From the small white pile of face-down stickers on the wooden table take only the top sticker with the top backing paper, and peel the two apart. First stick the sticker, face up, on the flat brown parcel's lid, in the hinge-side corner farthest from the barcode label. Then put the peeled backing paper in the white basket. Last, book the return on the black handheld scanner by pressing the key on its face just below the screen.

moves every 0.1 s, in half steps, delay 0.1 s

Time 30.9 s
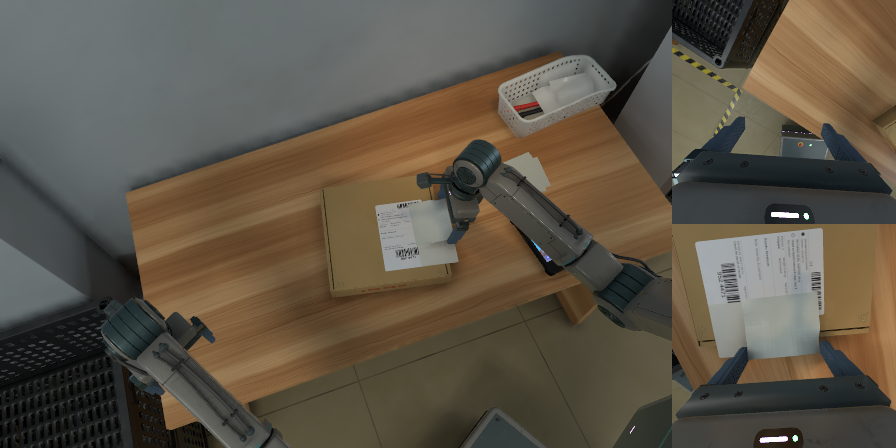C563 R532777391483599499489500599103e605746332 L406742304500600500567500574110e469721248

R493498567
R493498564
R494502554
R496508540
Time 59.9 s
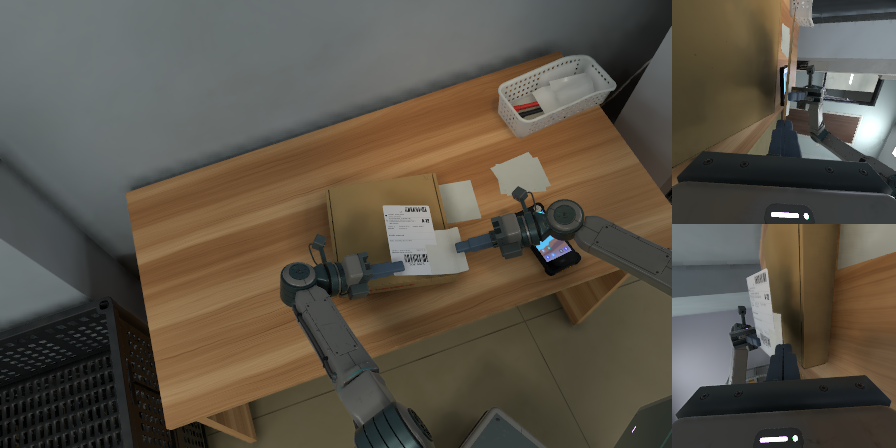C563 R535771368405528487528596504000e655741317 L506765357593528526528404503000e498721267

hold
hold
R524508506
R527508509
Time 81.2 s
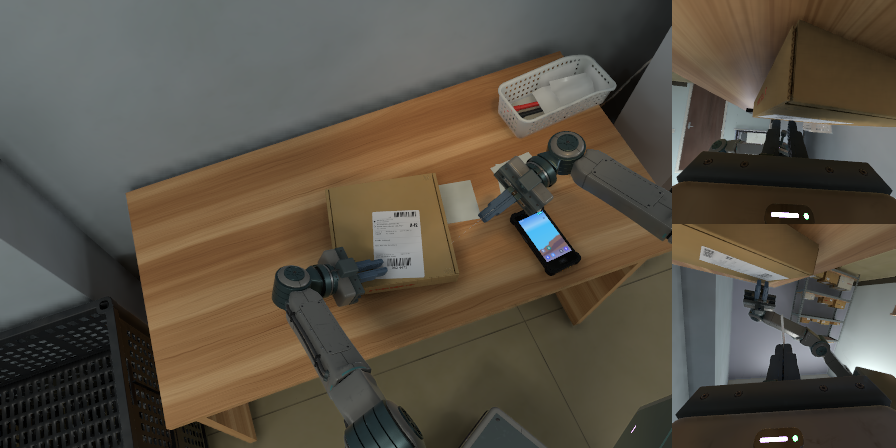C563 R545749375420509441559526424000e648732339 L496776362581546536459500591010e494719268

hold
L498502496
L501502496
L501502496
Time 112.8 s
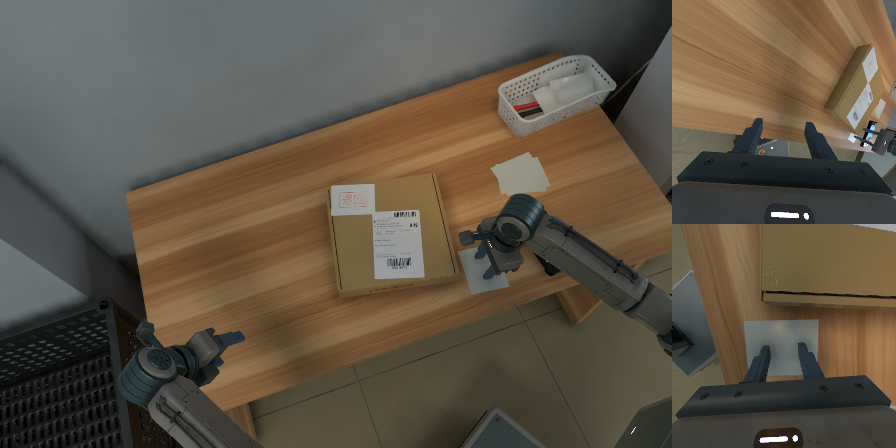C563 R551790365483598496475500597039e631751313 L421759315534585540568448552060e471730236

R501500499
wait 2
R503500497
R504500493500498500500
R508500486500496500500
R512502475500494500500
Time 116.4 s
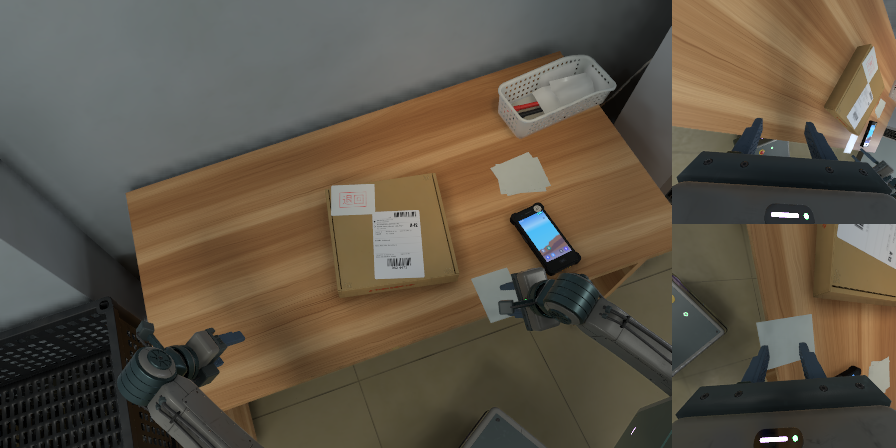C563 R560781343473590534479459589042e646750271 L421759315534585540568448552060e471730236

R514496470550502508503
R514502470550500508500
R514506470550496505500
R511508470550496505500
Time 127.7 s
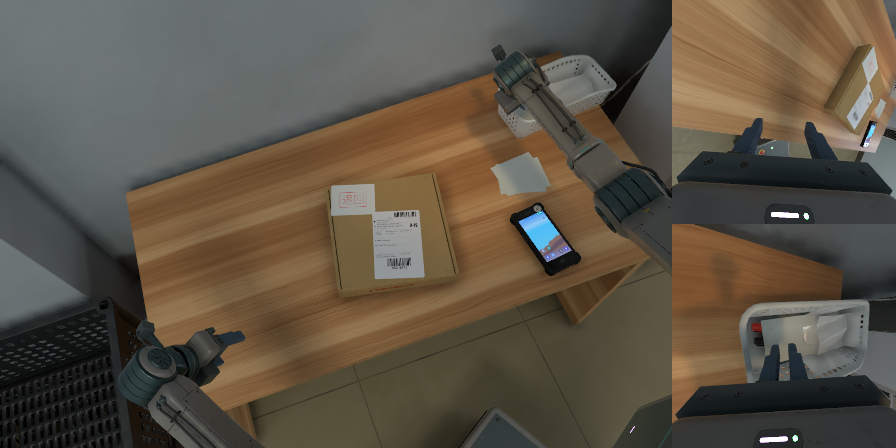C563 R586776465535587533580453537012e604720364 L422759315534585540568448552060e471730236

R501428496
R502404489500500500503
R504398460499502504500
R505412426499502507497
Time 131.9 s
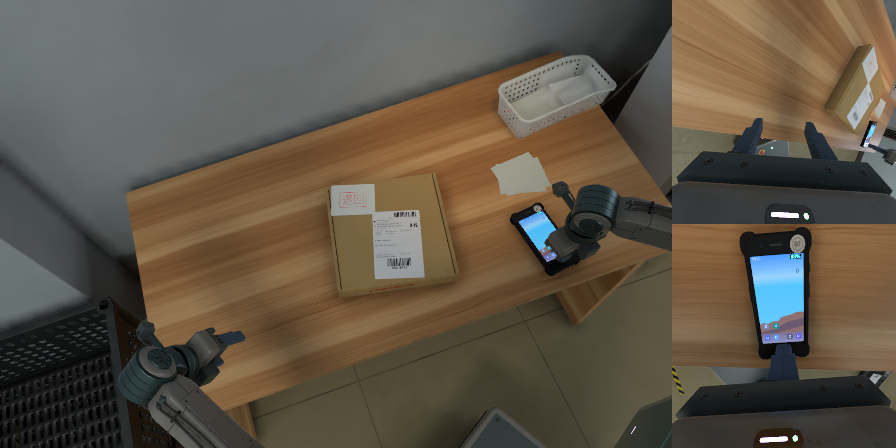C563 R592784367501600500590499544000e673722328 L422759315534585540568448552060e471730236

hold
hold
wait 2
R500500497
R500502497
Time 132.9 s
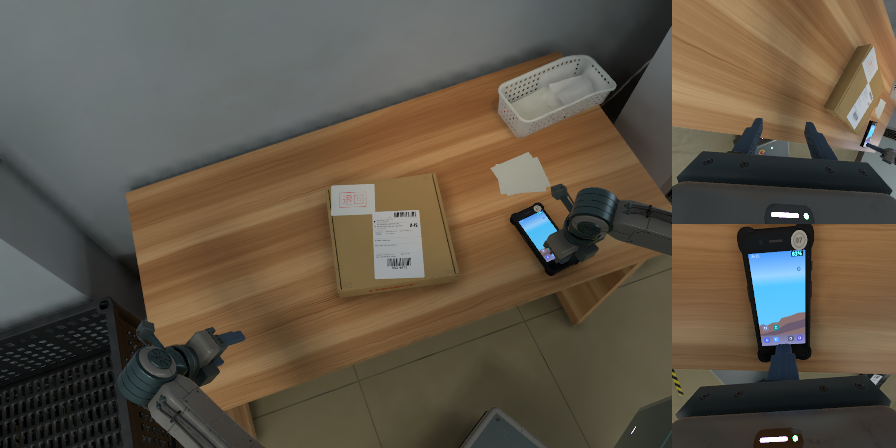C563 R592786367501600500590499544000e672723326 L422759315534585540568448552060e471730236

R501508499
R501510499
R501498499
hold
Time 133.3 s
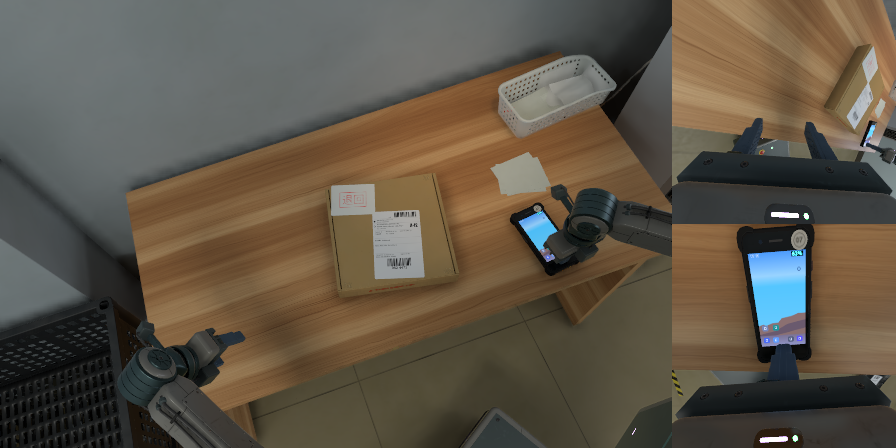C563 R592787367501600500590499544000e672724326 L422759315534585540568448551060e471730236

hold
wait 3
R501498499
R501492499
R501482499
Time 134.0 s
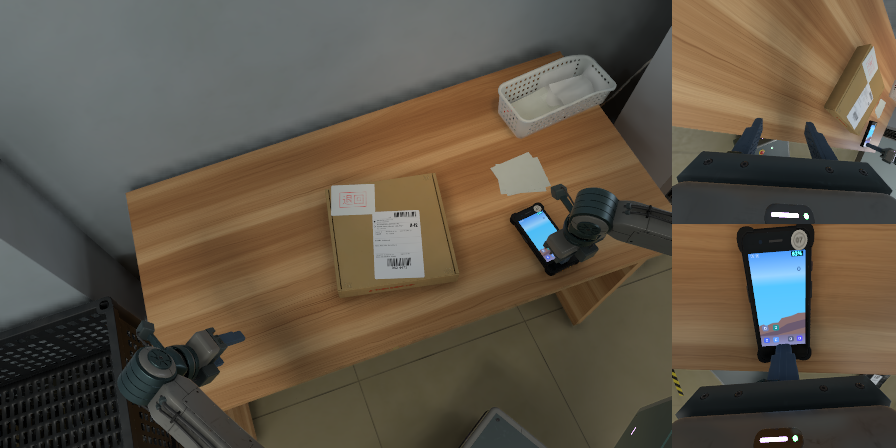C563 R592786367501600500590499544000e672724326 L422759315534585540568448552060e471730236

R500464497
R501452496
R500458497
hold
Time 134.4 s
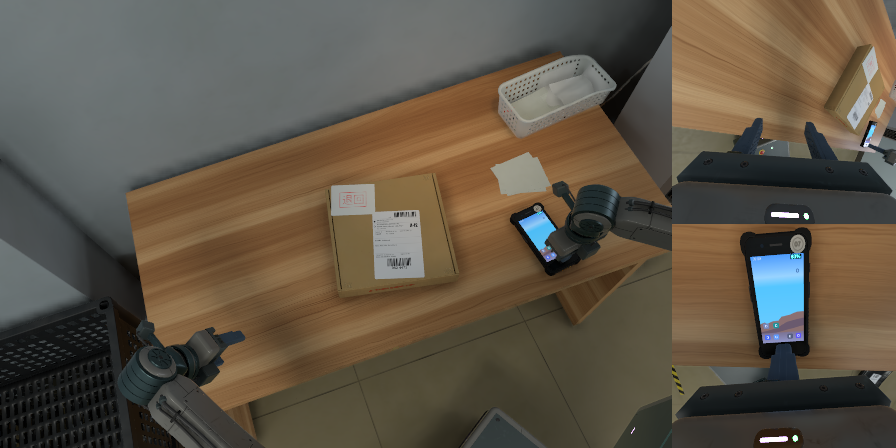C563 R592783367501600500590499544000e674720329 L422759315534585540568448552060e471730236

R500488497
hold
hold
hold
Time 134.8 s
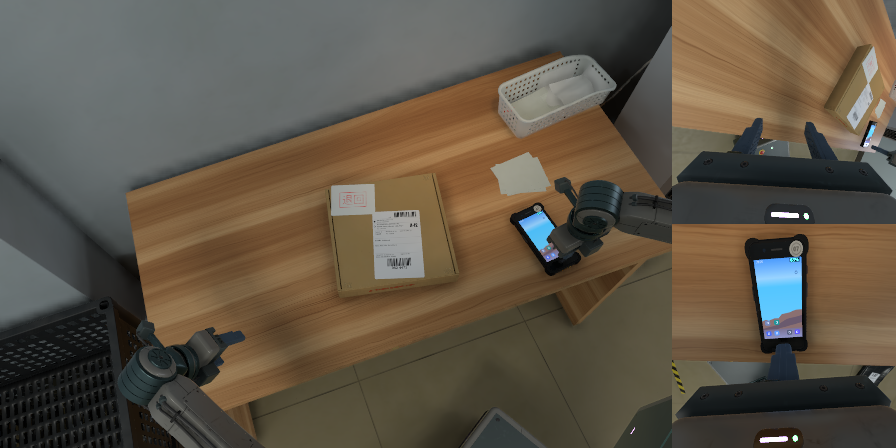C563 R592780367501600500590499544000e675718331 L422759315534585540568448552060e471730236

R501488499500500500510
R501476499500500500527
R501456499
R500436497500500500540
R500422497500500500540
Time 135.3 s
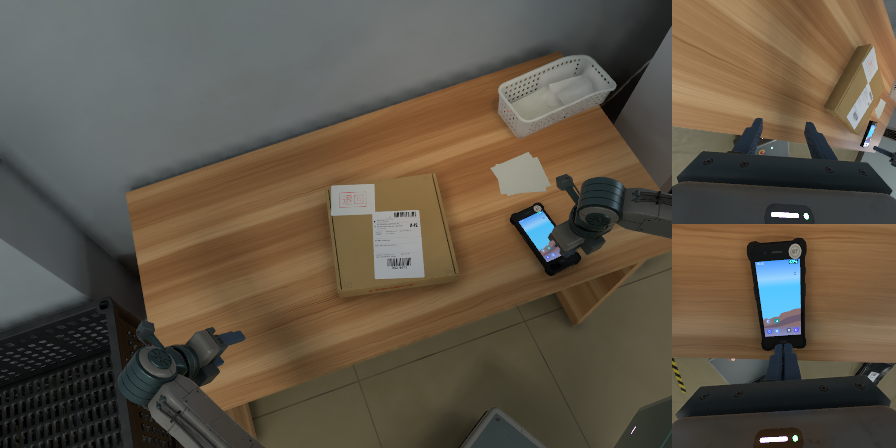C563 R592777367501600500590499544001e676715333 L422759315534585540568448552060e471730236

R500414497500500500540
R500416497500500500523
R501424499500500500508
R501440499
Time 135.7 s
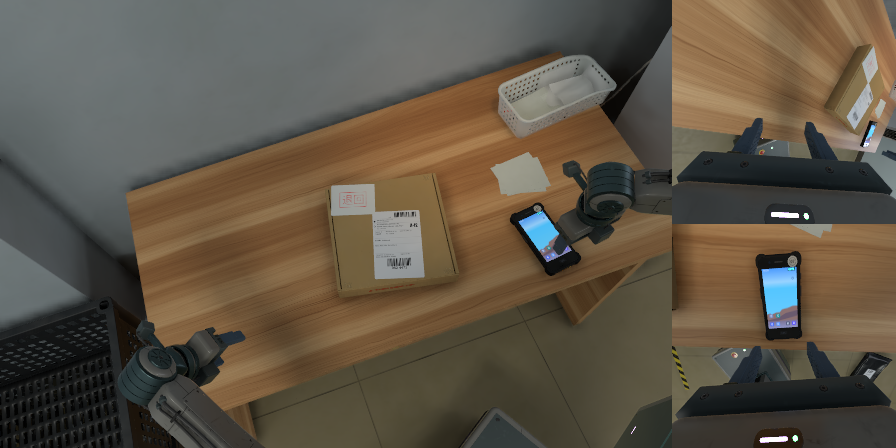C563 R592764367501600500590499544070e679700344 L422759315534585540568448552060e471730236

R500458497
R501474496
hold
hold
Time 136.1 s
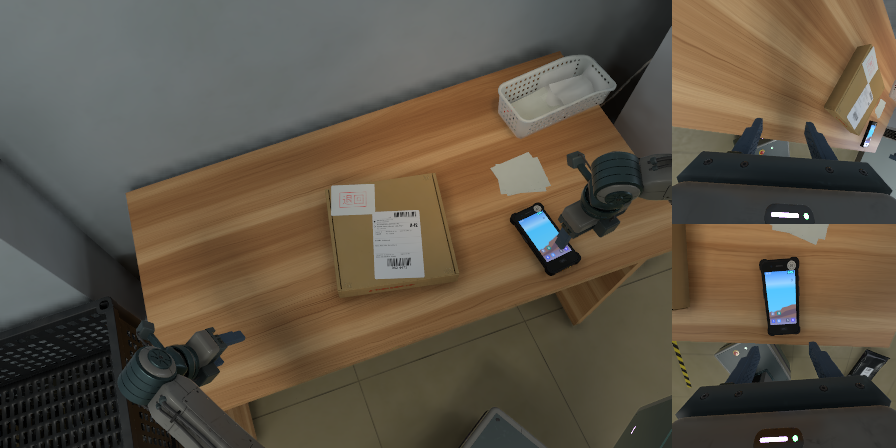C563 R592758367501600500590499544070e679686351 L422759315534585540568448552060e471730236

hold
hold
hold
hold
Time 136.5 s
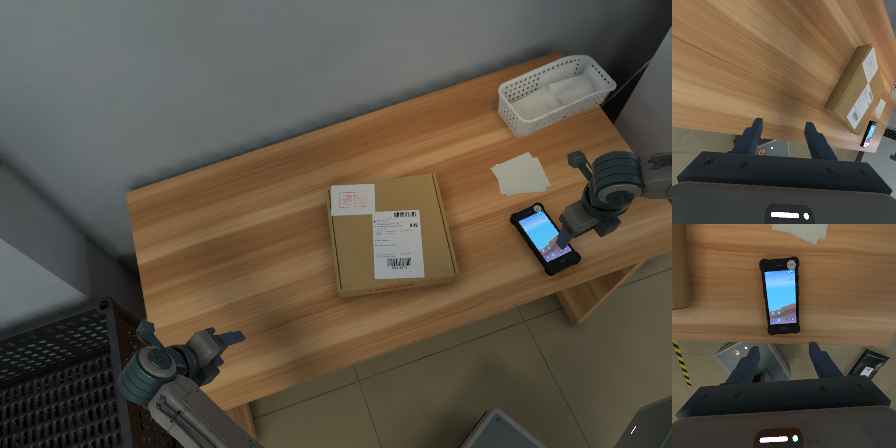C563 R592757367501600500590499544070e679685352 L422759315534585540568448552060e471730236

hold
hold
hold
hold
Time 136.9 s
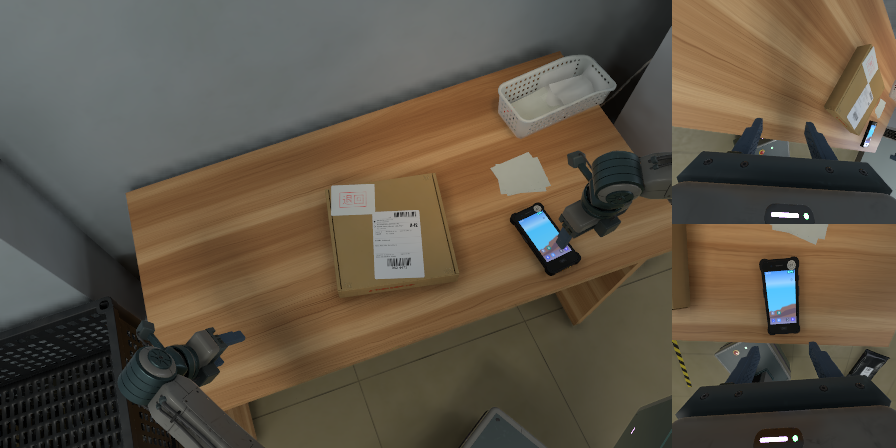C563 R592757367501600500590499544070e679685352 L422759315534585540568448552060e471730236

hold
hold
hold
hold
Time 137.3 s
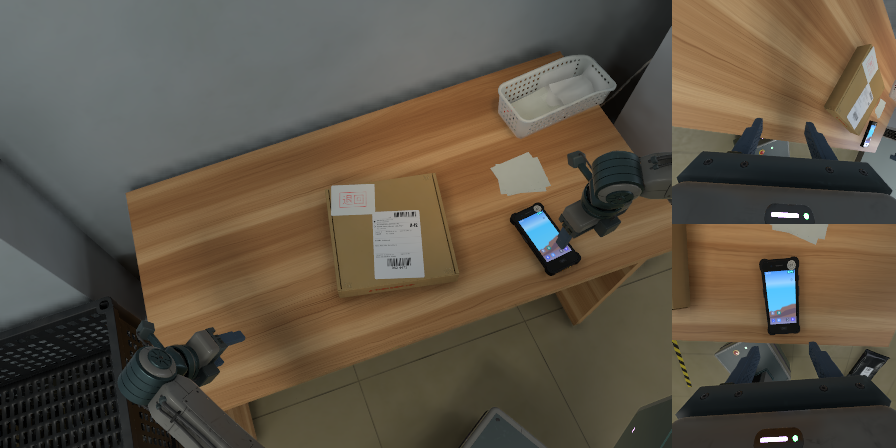C563 R592757367501600500590499544070e679685352 L422759315534585540568448552060e471730236

done
